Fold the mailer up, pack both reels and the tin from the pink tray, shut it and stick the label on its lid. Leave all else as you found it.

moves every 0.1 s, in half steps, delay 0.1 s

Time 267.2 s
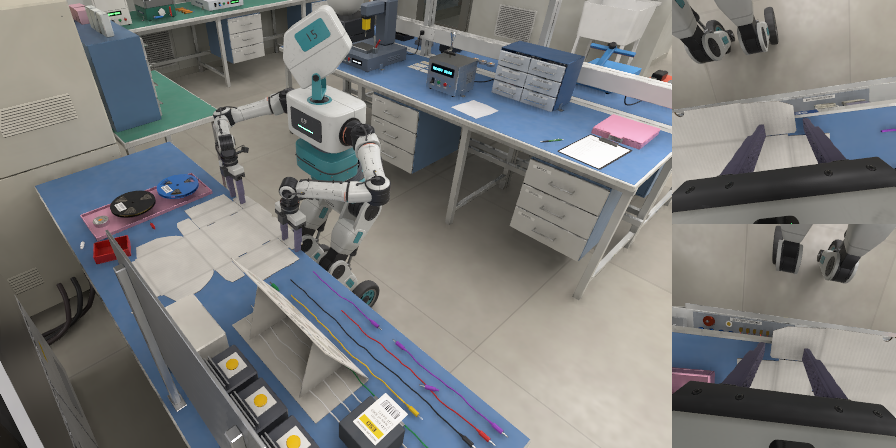C538 R395773644504600495565493424070e375713721 L459773569496600506564507424070e536704558

hold
R507504493502500500500 L495504507
R511504486 L488502513500500500500
R517502480 L483502518500500500500
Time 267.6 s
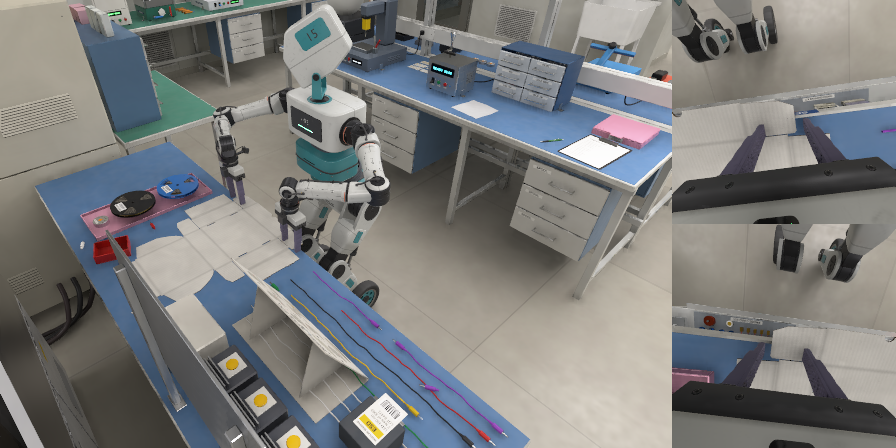C538 R396774644503600496565495424070e376713718 L458774569496600504565506424070e535705558

R517500480500500500500 L485500517500500500500
R511494486 L490494512498500498500
R508486488500500500500 L493486507498502498500
R510474488500500502500 L492474510498502498500
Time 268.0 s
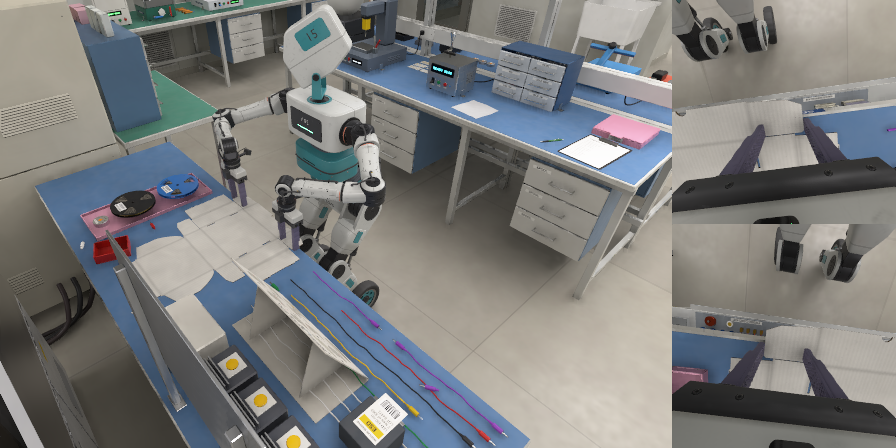C538 R397773642502600498564498424071e376712714 L457773571499600502565502424071e531704558

R512466487500500502500 L490466512498500498500
R513462485500500500500 L487464515
R513468485 L489468514
R502490498493500495500 L498490500507502507500
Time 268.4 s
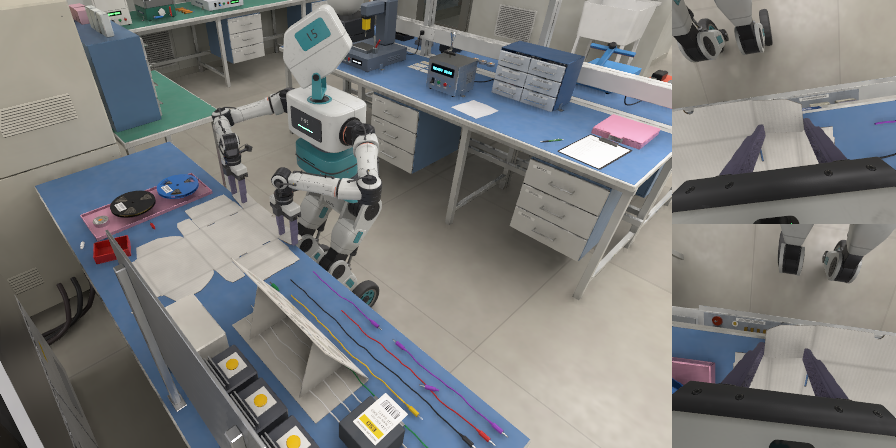C538 R398767641499600502564502423071e376709711 L456767572501600499565498424071e528702558

R490518512488500490500 L512518487512502510500
R487534515485500487500 L513536483513500512500
R493534507483500487500 L506536491513500512500
R506516491486500491500 L493516507512500510500
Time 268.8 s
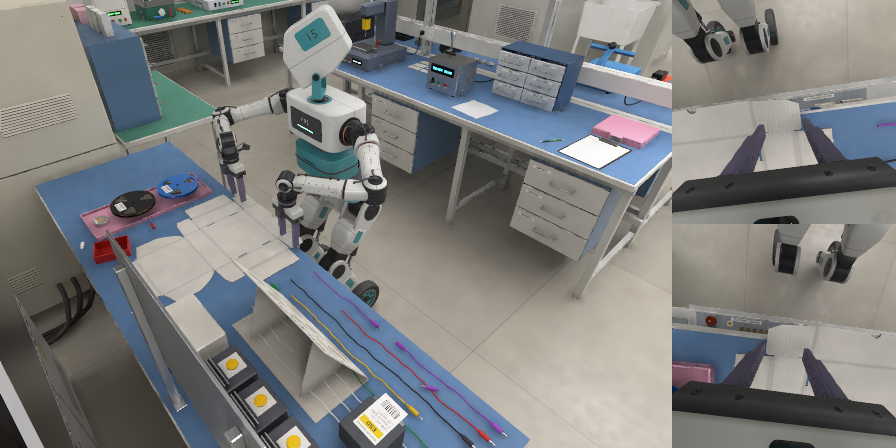C538 R397769642505600495564493424070e375712718 L457769571496600505564507424070e535704558

R518490478490500492495 L482490522512500510495
R521462473487500488500 L478460525515500513500
R532438465478500484484e496486509 L470440536520502518484e510484500
R545434450474498481500 L456436554522502520500
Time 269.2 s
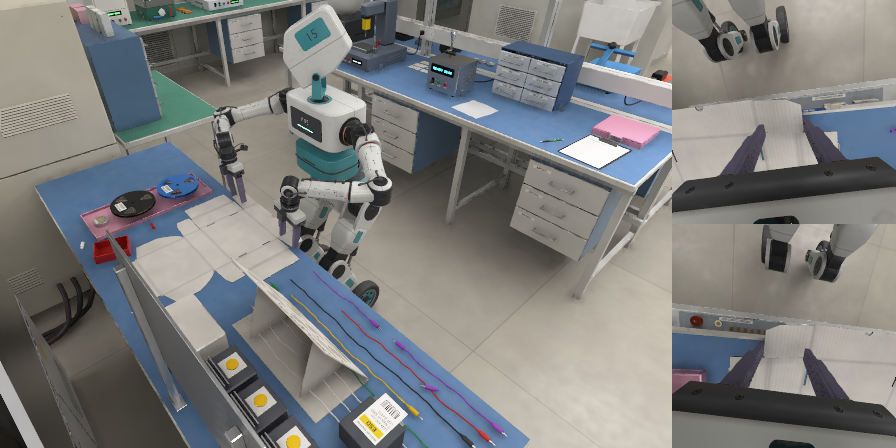C538 R397766641512598486563482424074e375711723 L456766571488598514564519426060e539702558

R558448433475498478478 L443450570524502520488
R551472437480500482500 L449472561522500516500
R553488439483500485496 L450488565517500515497
R552510441488500490500 L451510561512500510500
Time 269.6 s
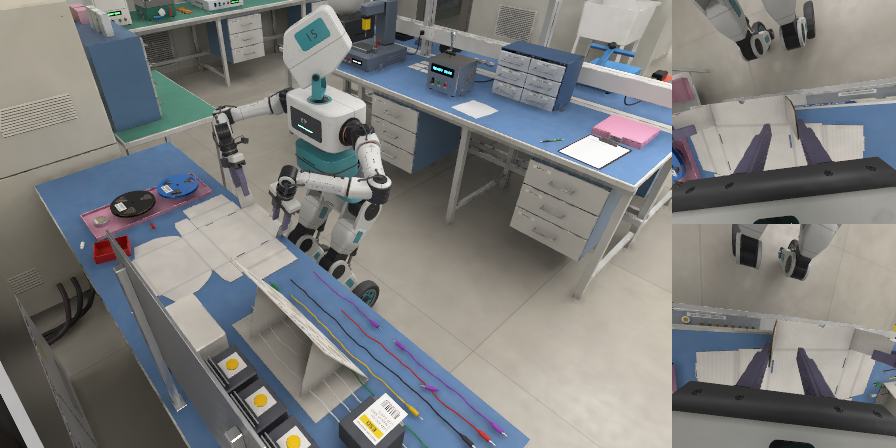C538 R407757629523594473561465429048e375712719 L446757583478594527561535429047e536703558

R546528444493500495500 L454528554507500505500
R536540454 L462540544
R528542466 L472542534
R518542478 L482544522500500502500e484514503
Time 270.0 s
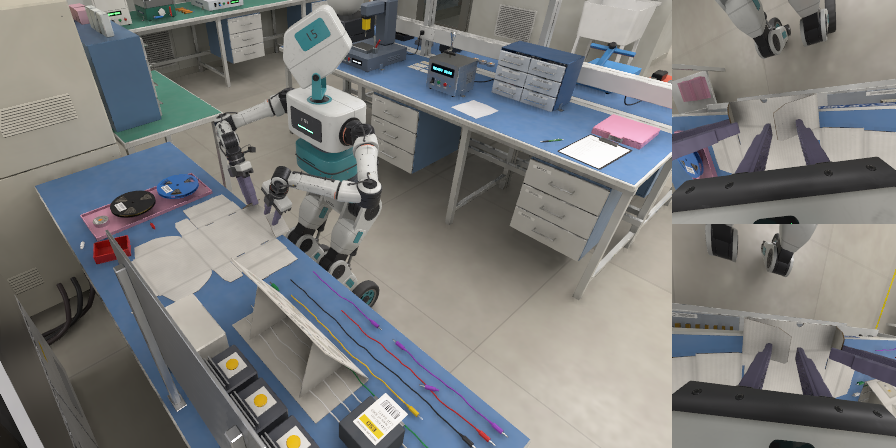C538 R418763617527591468559458431044e379718708 L436763596474591532559542431044e526708558

R510538490 L490538512
R505522495 L497522505
R500502500 L502502500
R491472514502500500500 L511468486500500498500
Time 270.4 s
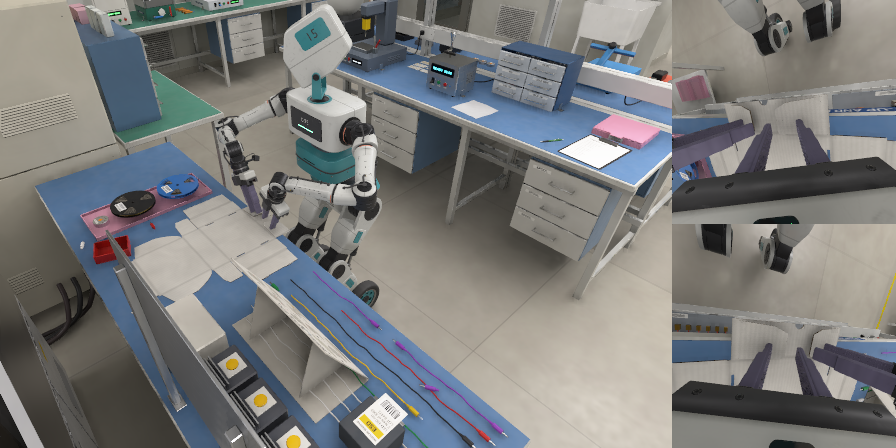C538 R420768615527591468559458431044e380720707 L434769598473591532559542431044e525709559

R476438531502500502500e482462522 L526436468497500496500
R459430549505500505500 L541430451493500495500
R447442561510500508500 L551442439490500492500
R445444562514500509500 L551444437487500488500
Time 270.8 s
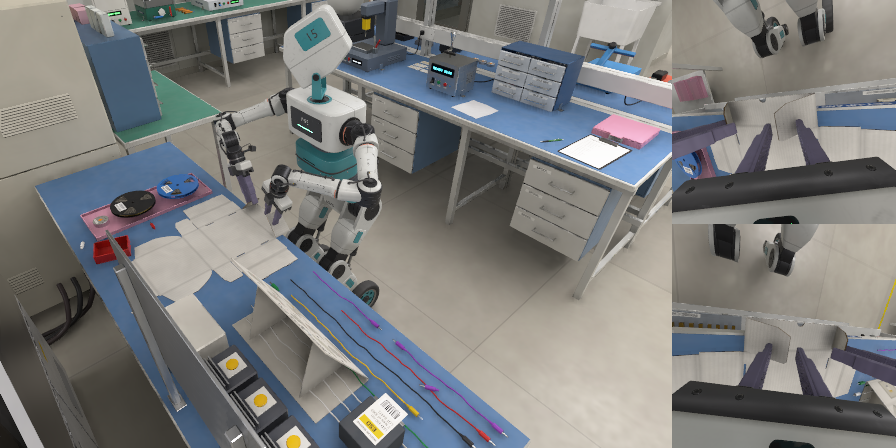C538 R415758621525592470560461430044e377714711 L439758592475592529560539430044e530705558

R446444556514500511505 L545444436485500487505
R435460531513502516500 L519460429484500489500
R419480504511502516512 L488480421482500493511
R407498482507502517500 L465498413481498498500e465486499
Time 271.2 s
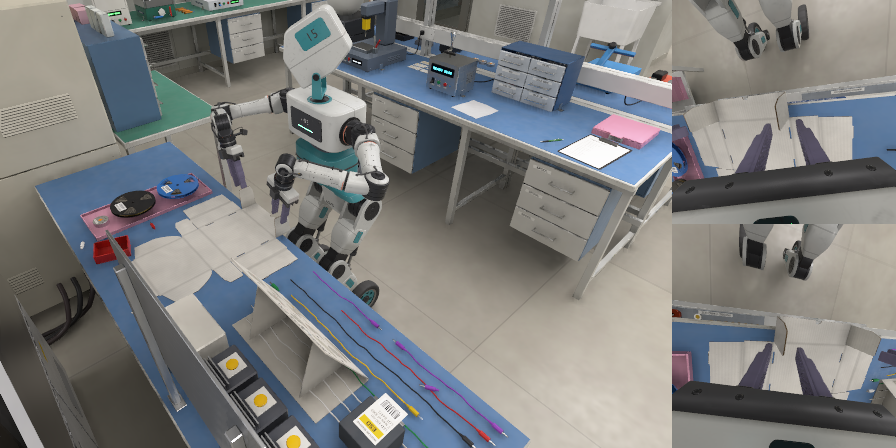C538 R402747632516596478562473426049e375705716 L448747577482596519562526426044e533698557

R404510470503502518505 L454510411482498500516e459490500
R407518463503502518500 L447518415484498501500e451496501
R410526457501502516503 L441526418484498501520
R415532451499502515500 L438534425486498503500
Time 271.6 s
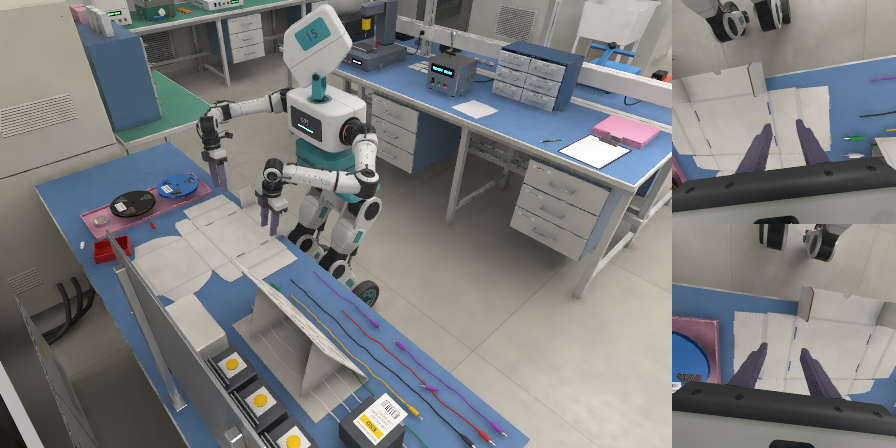C538 R379749625503598483564485424064e376702708 L437749556483598506564516424059e520697558

R421538448498502513503 L435540431486498503500
R424542444498500513500e517500450 L432544434488498502500
R426544443498500511503 L432544436489500504505
R431538448498502511500 L437540441489500504500
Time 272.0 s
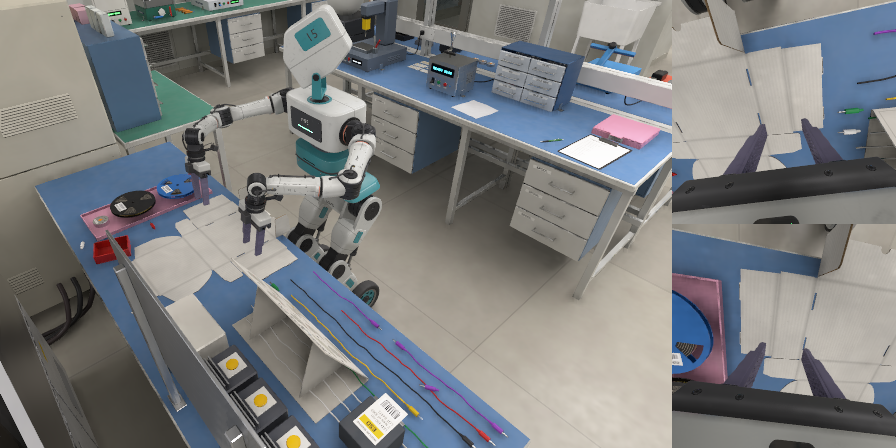C538 R364756615495598483564490424067e378702700 L425756543482598499564511424064e510699560

R442534454498502511500 L445534450491498504500
R459524467498500509500 L460524465493498504500
R476514480 L477516478
R488506492 L490506490
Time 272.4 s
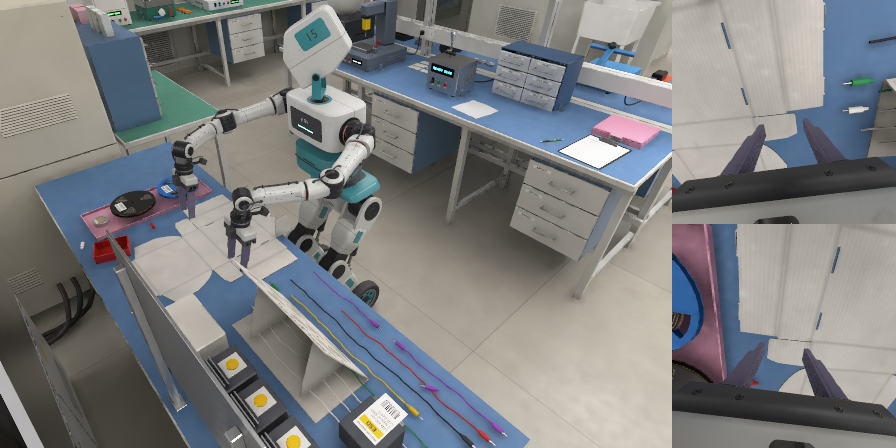C538 R351764606490598482564493424070e385703687 L413764531480598493565507424069e495701565

R495502497498500502500 L495502497
hold
hold
R495532495 L492530500
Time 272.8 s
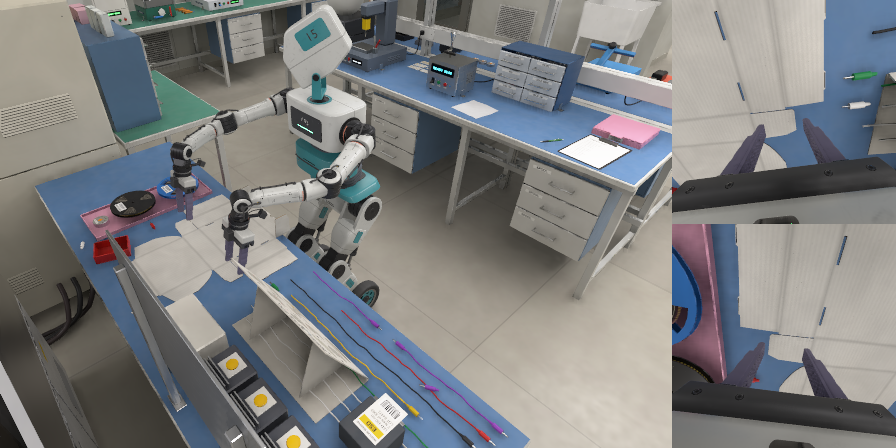C538 R350764605489598482564493424070e385703687 L412764531480598492564507424069e495701565

R490558490 L484556499e482518514
R492550491 L486550501
R497520496 L494522501
R507504493500500502500 L492504510498500500500
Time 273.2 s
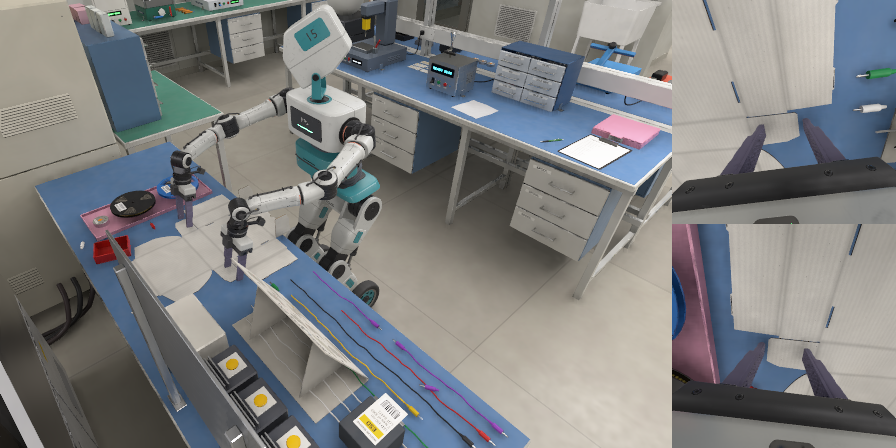C538 R348773603489598482564493424070e387706684 L410773531480598492564507424069e492704567

R513502483502500502500 L487502515496500499500
R515494483502500502500 L487496515495500497500
R510486488503500504500 L491486508497500496500
R510474488503498504500 L490472512498502498500
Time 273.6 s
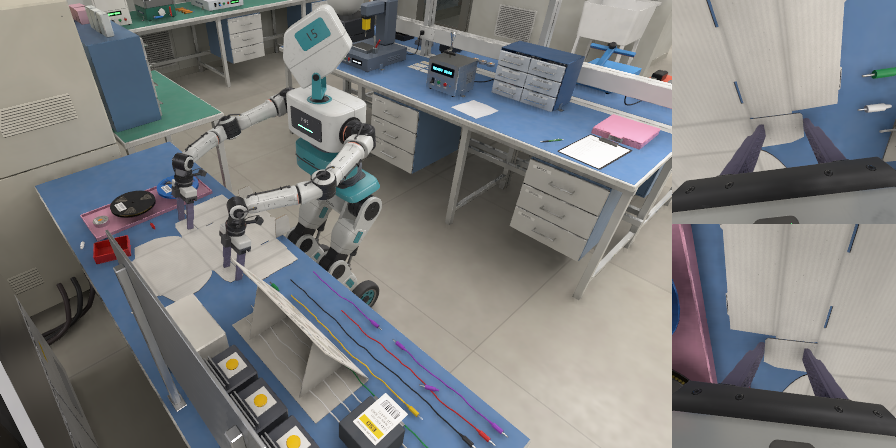C538 R349772602486598485564497423071e389705681 L409773532483598488565502424070e490703568

R514466487502498502500 L489466514498502498500
R515462485 L487464515
R513468485 L487468515
R502490498493498495500 L498490502507500505500
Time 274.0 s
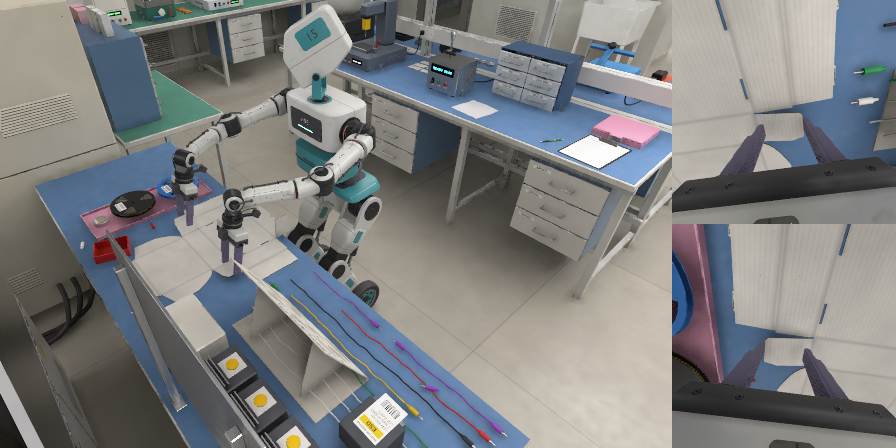C538 R350766601484598488564501423071e390702679 L408766533485598486565499424070e489701569

R490516512488500492500 L510518488510500508500
R487536515486500489500 L513536485513500512500
R493536507486500489500 L509536492515500513500
R508516490488500490500 L493516507513500512500
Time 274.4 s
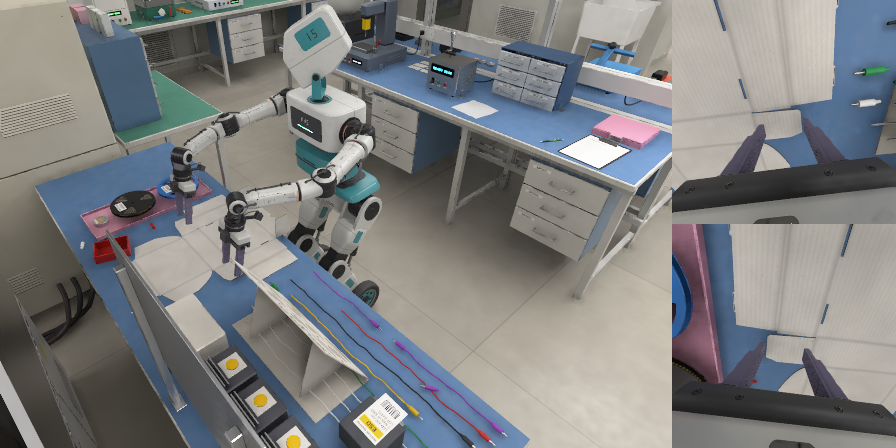C538 R349769603489598481564493424070e387705684 L409769531480598492565507424069e492703567

R518490478490500490495e499492504 L482490520510500508495
R522460475485500487500e493484504 L477460527514500511500
R531436463480498483485 L469438539520502517485
R549434448478498482500 L454434554522504520500
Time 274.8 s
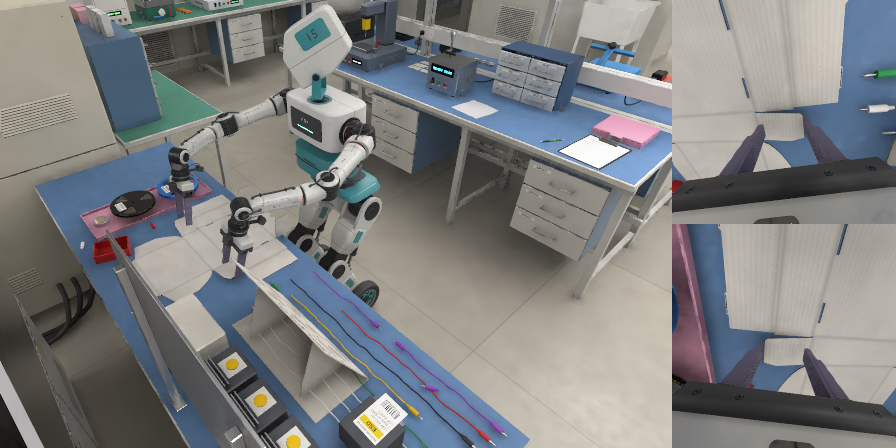C538 R349765602496596473562481424067e384704688 L409765532472596500565519426059e495703566

R567448428476496480488 L439450573524504520488e489488504
R549476437482500483500 L450476559519500515500
R553486437483500487497 L447484563515500513497
R552510441488500492500 L449510561512500508500
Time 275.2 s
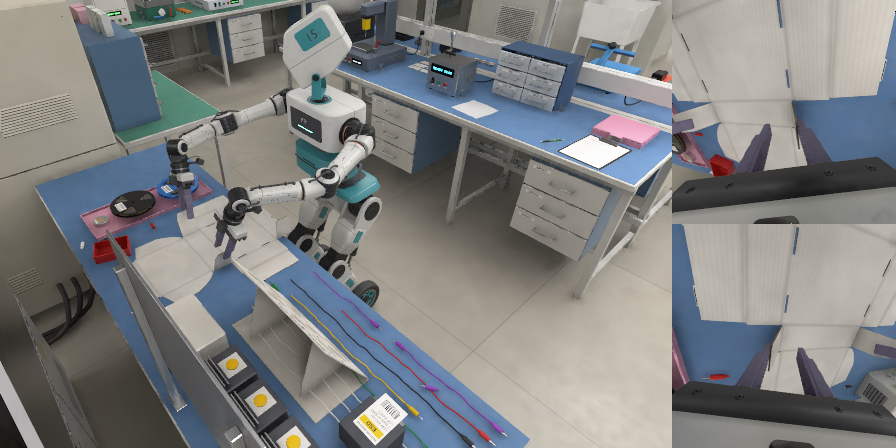C538 R361756588508591459560463429045e387704683 L397756545460591514560537429044e491702567

R544530446493500495500 L454528554507500505500
R536540454 L464540544
R530542466 L472542534
R518542478500500500500 L482544522
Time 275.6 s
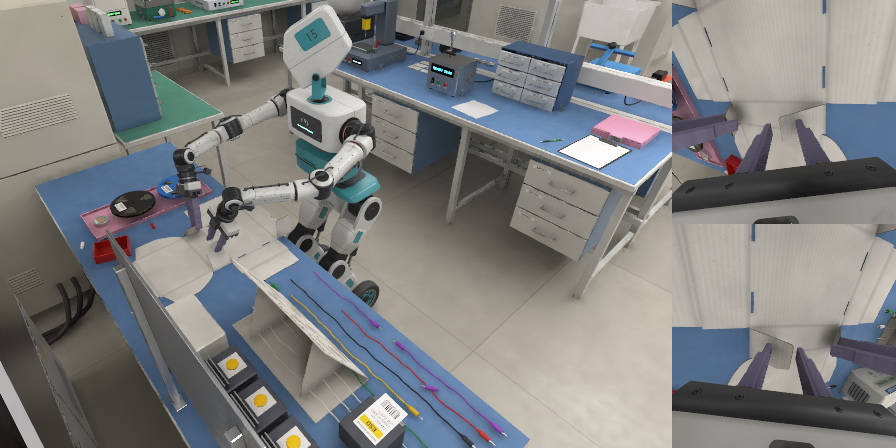C538 R369761578511589455559458431045e392706678 L389761556458589518559542431044e487706570

R510538488 L488538513
R503524495 L495524505
R498502502 L502502498
R485466517502500502500 L513468483498500498500
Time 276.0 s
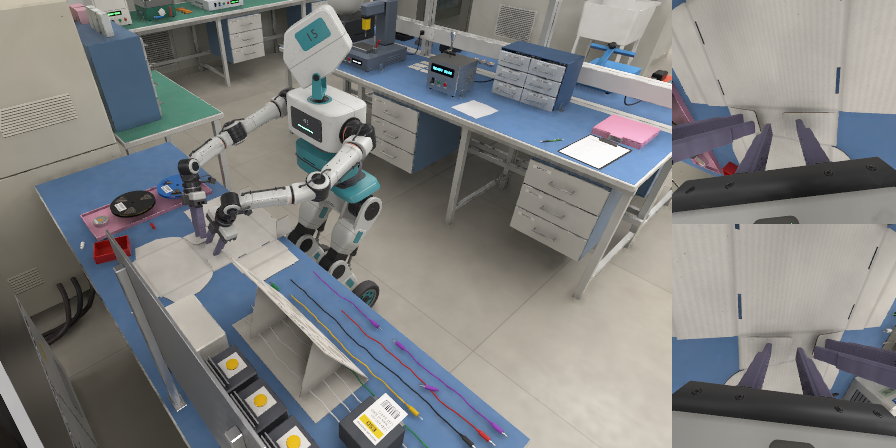C538 R372768575511589455559458431045e395709674 L386768559457589518559542431044e485709572

R468430535505500503500 L530432466495500497500e522462479
R454422554507500507500e464458536 L546424446493500495500e526450477
R446438568512500508500e467460537 L558440433490500490500
R445446572516500509500e474458532 L560444433487500486500
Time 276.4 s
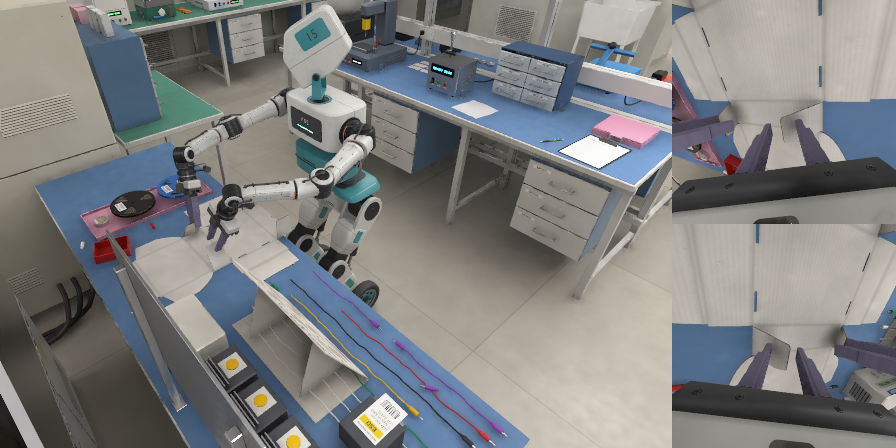C538 R364755584507591459560463429045e388701682 L394755550460591514560537429044e490700568

R453444572518498511505 L564442443485502485506
R472464585520498508500 L581464456488502482500
R487494600521498504510 L596494469494502479510
R497518607520498500500 L604518478496502478500
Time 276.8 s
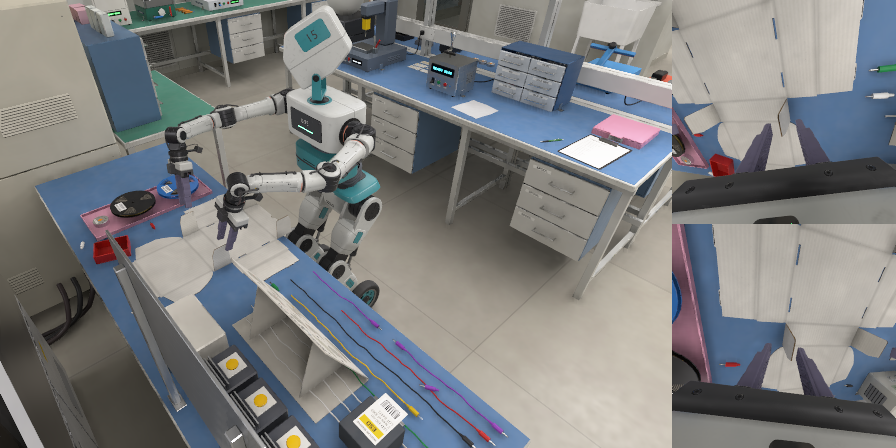C538 R356746602501596472563477426055e382697692 L410746538472596506563523426053e498695564

R502530606520498498500 L603530486498502480500
R509546600520498496500 L598544493500502482500e566512481
R514558591518498497500 L591556498500502482500e556514485
R517564578515498495500 L580562503501502484500e551518490
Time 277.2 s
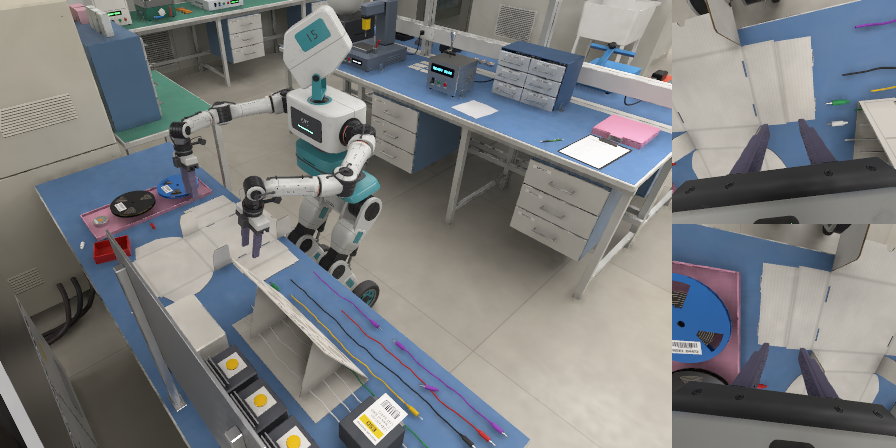C538 R357753625502599485564488424055e376702707 L432753535486599504564512425054e513697559

R517560564515498495500 L566558505504502487503
R512542542511498496500 L544540504502502491500
R507524525 L525524503501500494500
R502510512 L511510502
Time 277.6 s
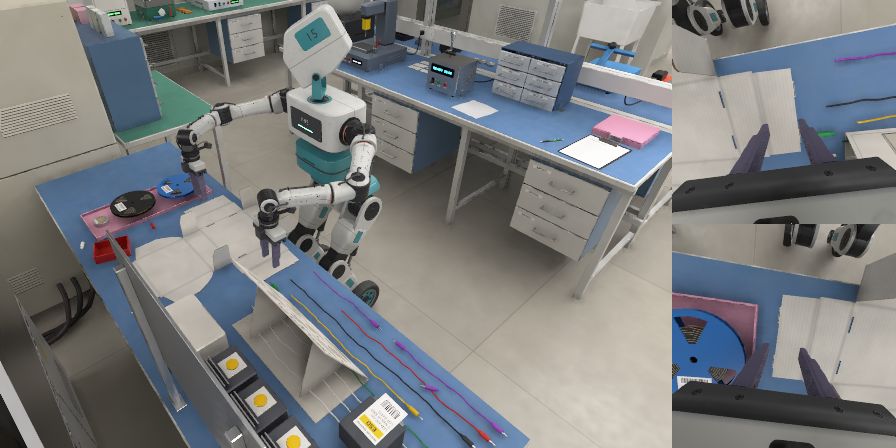C538 R360764637504600494564493424055e375706714 L445764536494600505564508424056e519701558

hold
hold
hold
hold
hold
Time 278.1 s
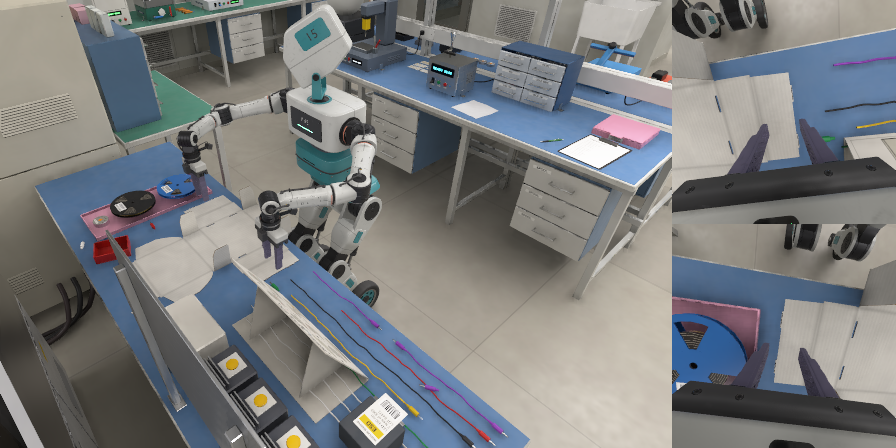C538 R360765638505600494564493424055e375706714 L446765537495600505565507424057e519701558

R510530490 L502530498
R517556482 L504556497
R513548485 L502548500
R506522491 L498522502
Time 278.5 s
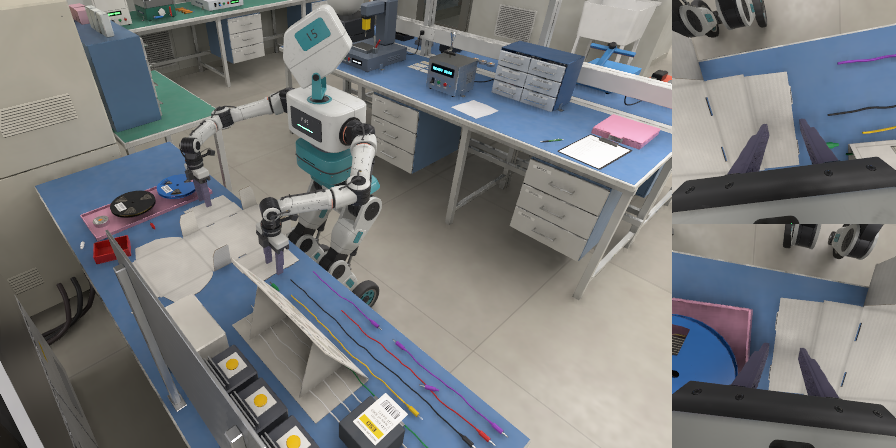C538 R362773635505600495565493424055e376710712 L446773536496600505565507424057e520704558

R508506490500500502500 L490506512
R515502483502500502500 L485502519500500498500
R515496483504500501500 L487496515497500496500
R510486490503500504500 L491488508495500497497
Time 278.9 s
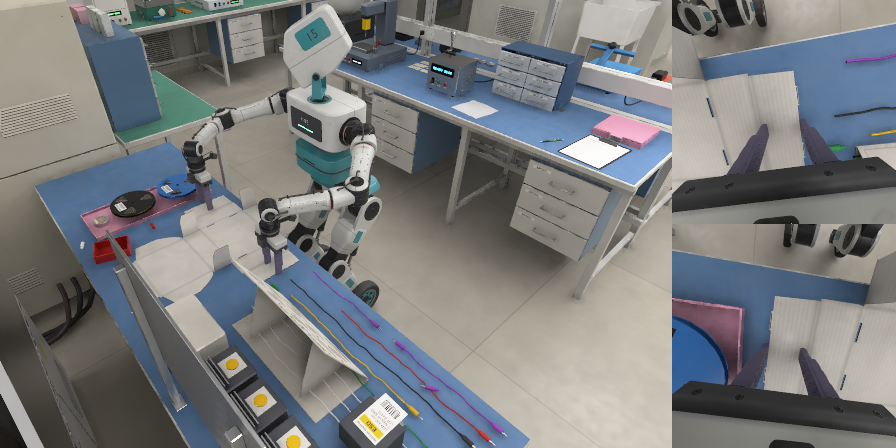C538 R364774633503600497564496423056e377710710 L445774538497600504565505424058e518705559

R510474490503500504500 L488474513495502497500
R512466487502498502500 L487466515498502498500
R515464483500498500500 L485464517500502500500
R515466483 L485468517503502504500
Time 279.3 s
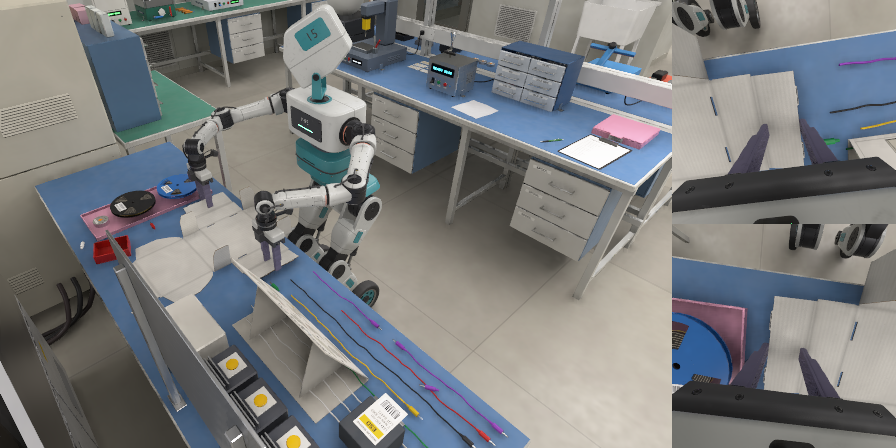C538 R364768633499600501564501423056e377708706 L444768538501600499565498424056e516703559

R503490495490498492500 L495490505510502508500
R490516510483498487500 L508516488517500513500
R489534514481500485500 L511534486517500515500
R494536509483500487500e496520542 L506534491515500515500e528514497
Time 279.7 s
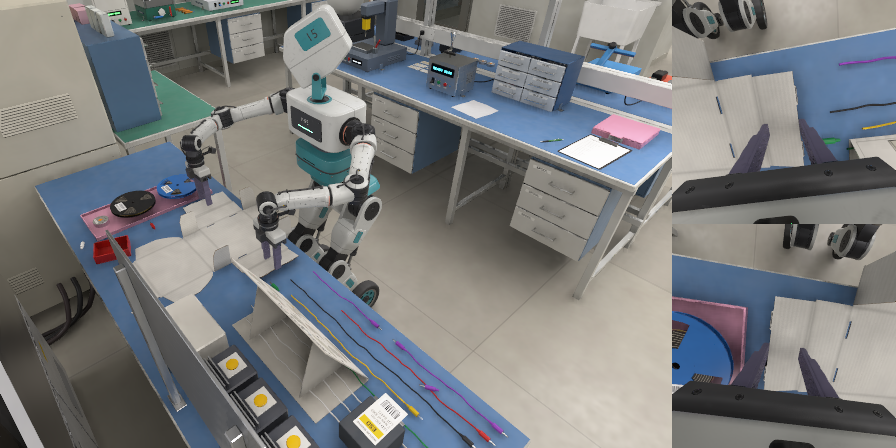C538 R363768634505600494565492424055e376708709 L445768537495600506565507424055e518703558

R505522495490500492500 L497522505510500510500
R513504483 L487506515
R515486483 L485486517
R512472487 L487472515
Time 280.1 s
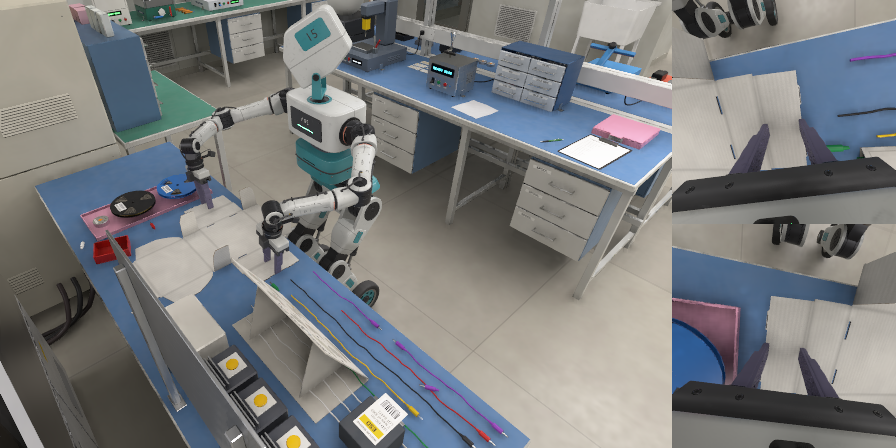C538 R365771632510599488564485425055e376710713 L443771539490599512564516425055e520704558

R513466485 L487466517
R513468483 L487468517
R515474483 L485472517
R515478483 L485478517
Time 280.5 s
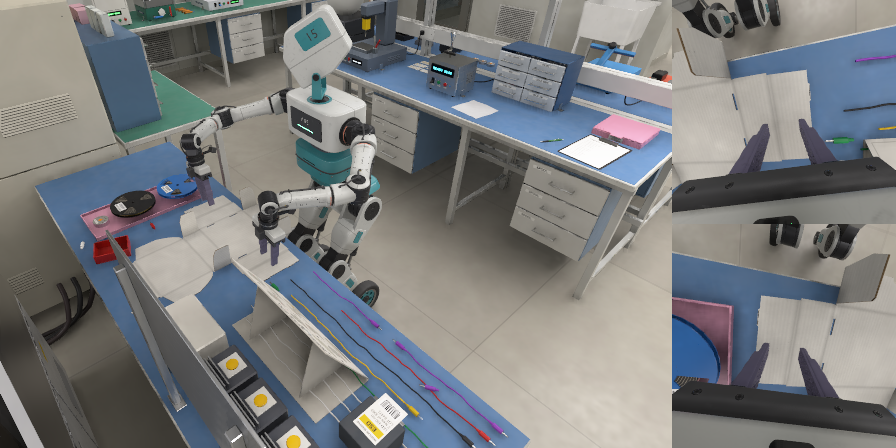C538 R368765629510599488564485425055e376708710 L441765543490599512564516425055e519703558

R510486488 L490488512
L497496505
hold
R500502500500500498460 L500500498500500500460
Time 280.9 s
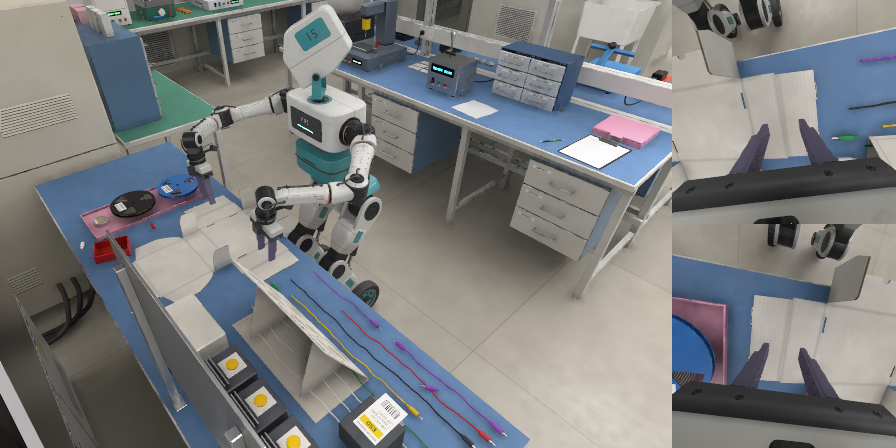C538 R370762627510599488564485425055e376707708 L439762545490599512564516425055e518702558

R500502500500500498460 L500500498500500500460
R500500500500500500460 L500500500500500500460
hold
R500500500500500500462 L500500500500500500460
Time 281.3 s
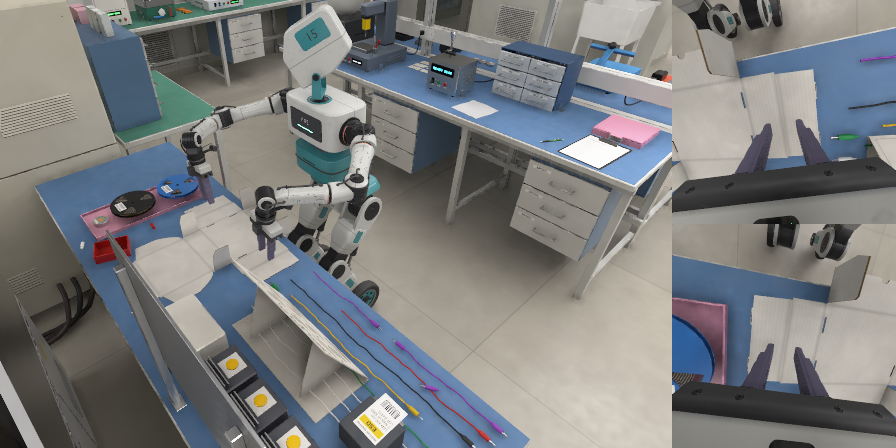C538 R370762627510599488564484425027e376707708 L439762545490599512564516425033e517702558

L500500500500500500477
hold
hold
hold
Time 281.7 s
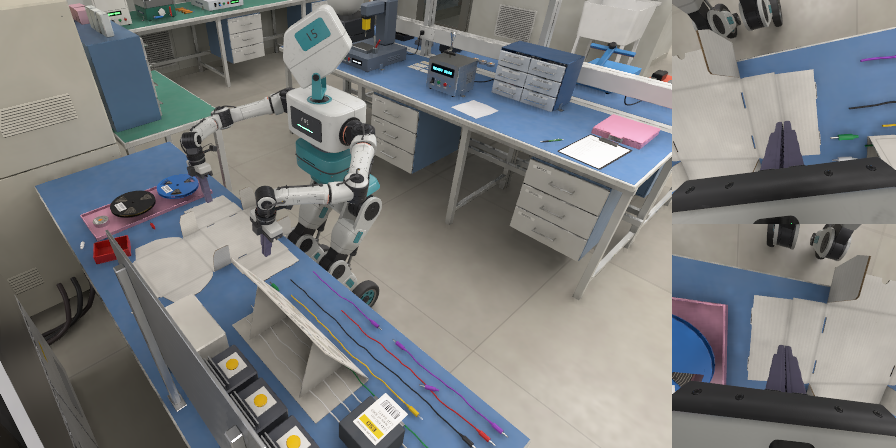C538 R370762627510599488564484425000e376707708 L439762545490599512564516425000e517702558

hold
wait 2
R482516520505500505540 L520516478495500495540
R465532540510500508540 L536532456490500492540
R465546541510500508540 L535546459492500491540
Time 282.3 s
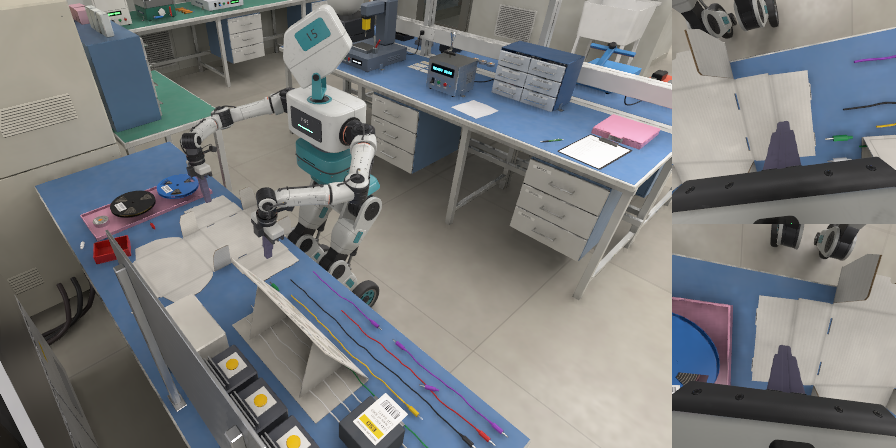C538 R367765630508599490564488424000e376707708 L442765541492599509564512424000e518702558

R475550529507500507540 L525550471495500495540
R489538514503500504537 L513540485495500497540
R498520500 L502522498498500498533
R508506490502500500500 L490508510
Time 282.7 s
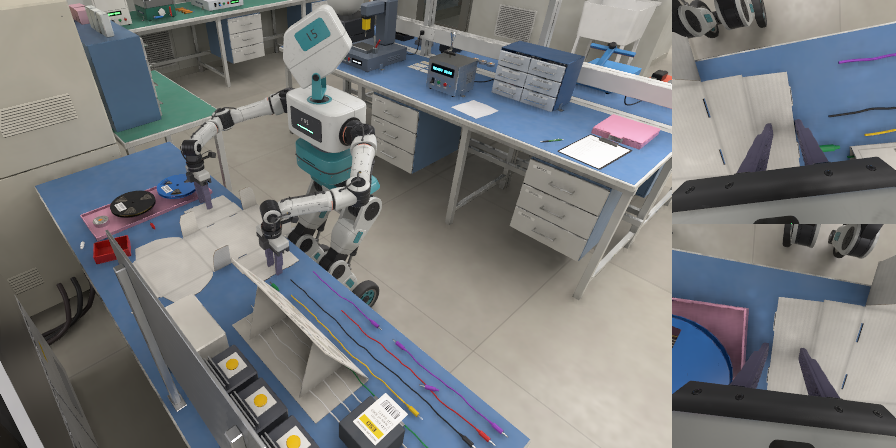C538 R363773635504600494565493424056e376711712 L446774537496600505564507424056e519705559

R517502482502500502500 L487502515498500498500e490492500
R515494483503500504500e500486482 L485494517498500498500
R508484490505500503500e501482484 L490484510495500497500
R511468486502500502500 L488470513498502498500
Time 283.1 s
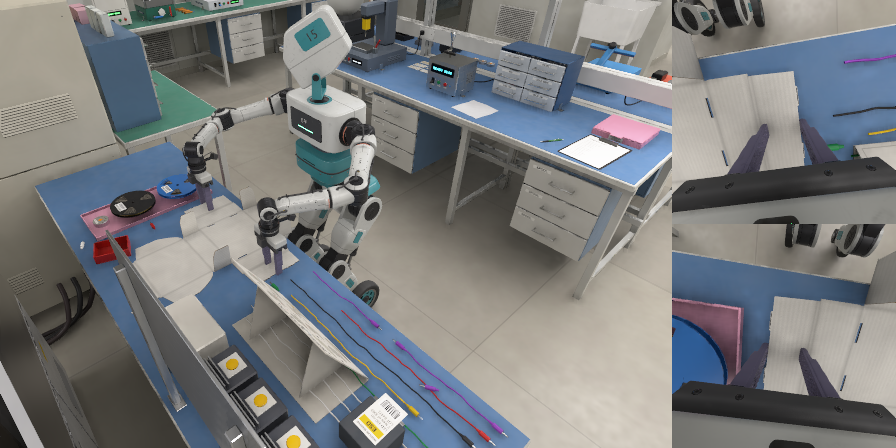C538 R364773633501600498564497423057e377709709 L445773538498600502565503424057e518704558

R515460483500498500500 L485460517500502498500
R520456478495498497500 L480456522503502504500
R523460473490500492500 L475458529510502508500
R530464466486500489500 L470464534515502513500
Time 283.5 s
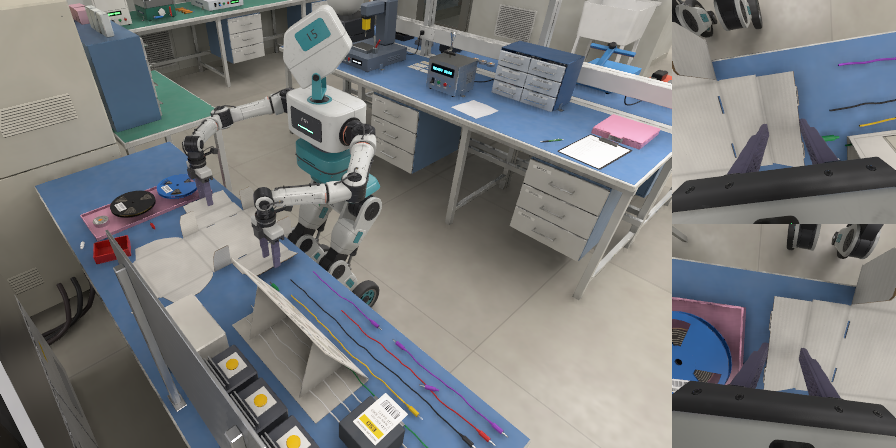C538 R366764631501600498564498423058e377705706 L443764540499600502565502424057e516700558

R528472466485498487500 L472472534517500513500
R510492490487498488500 L492494510514502509500
R485516517 L515518483509502506500
R475526529495500495500 L525528471
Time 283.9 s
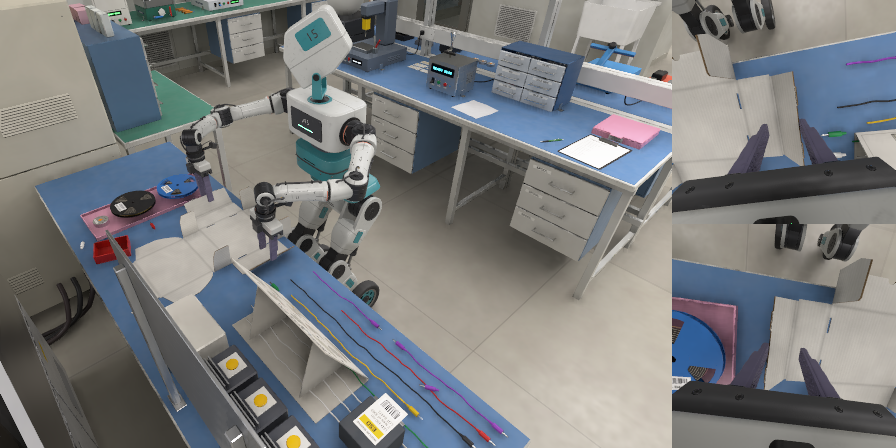C538 R367760629507599492564490424056e376705707 L442760541494599508564511424056e516700558

R479522527 L523522473
R484518522498500498500 L517516480503500504500
R490512512498500498500 L508510488
R495504505 L505504495
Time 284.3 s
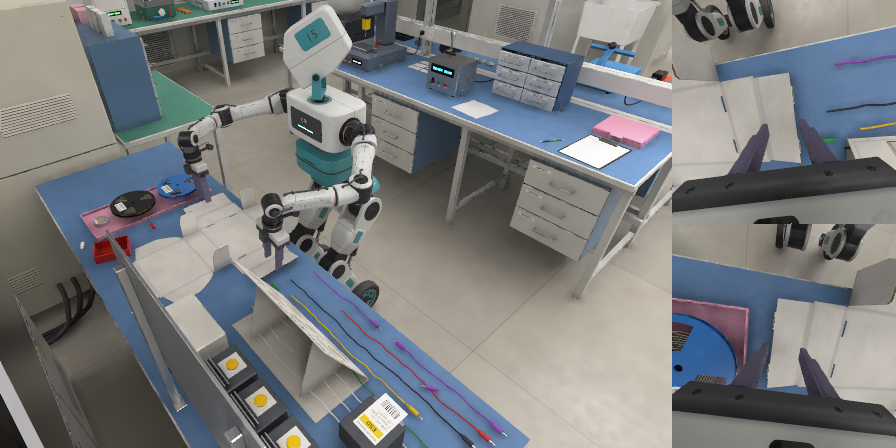C538 R363765634509599490564487424056e375708713 L446765536491599511564514424056e521702558

hold
hold
hold
R503526495498500498500 L500528500502500500500
R508550490 L496548501502500502500
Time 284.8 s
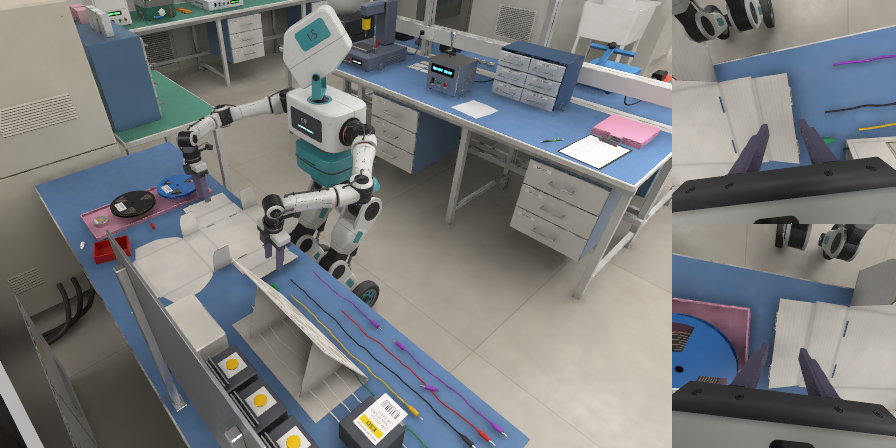C538 R362766635509599489564486424056e375709714 L446766536491599511564514424056e521703558

R513538485 L489538508
R517508480 L485508517500500502500
R515484483e500488488 L485484519e492486500
R513472483 L487472517e491482498
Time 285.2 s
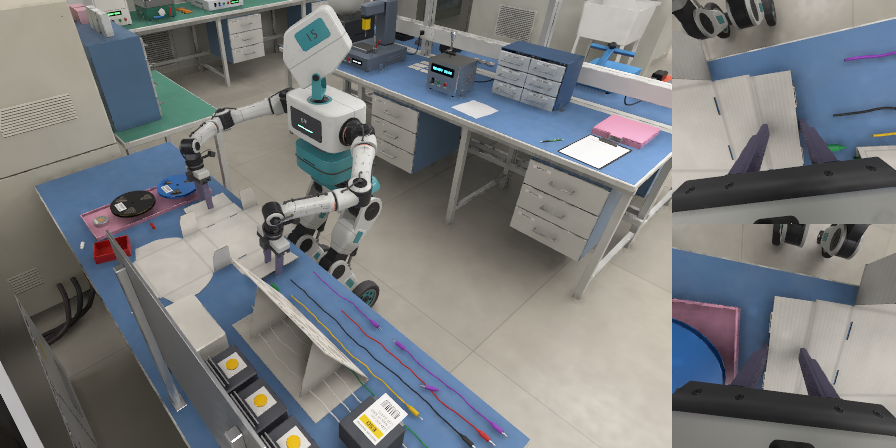C538 R365772632510599489564485424057e376711712 L445772538490599512564515424057e521706558

R518468478 L482468522
R522470475 L480470524
R523474473 L477476527
R523480473497498496460 L477482527502500502460
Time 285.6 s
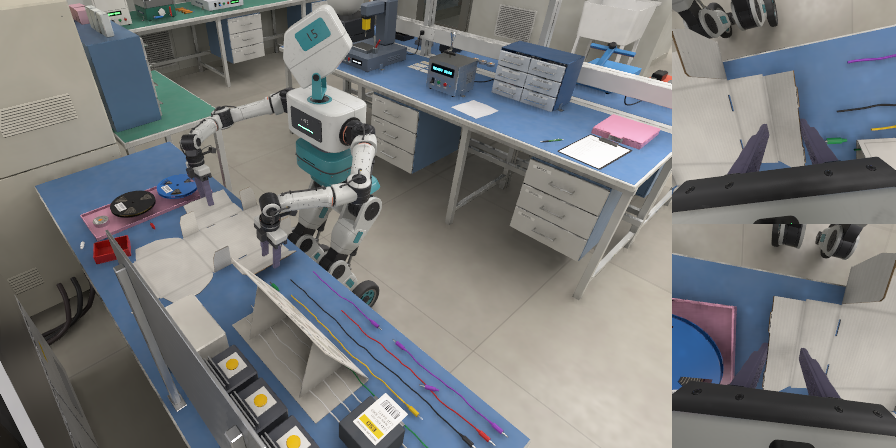C538 R367764629509599489564486424057e376707708 L442764541490599511564514425057e519702558

R517488482497500496460 L485490517502500502460
R508496490498500498460 L492496510502502502460
R505502495498500498460
R504502497498500498471 L496502503502500500464
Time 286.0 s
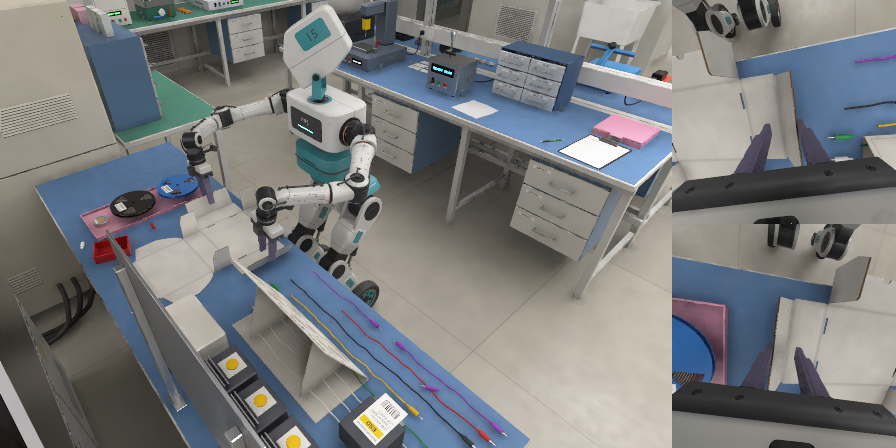C538 R370762626509599489564485424018e377707707 L440762544490599512564515424024e518701558

hold
hold
hold
hold
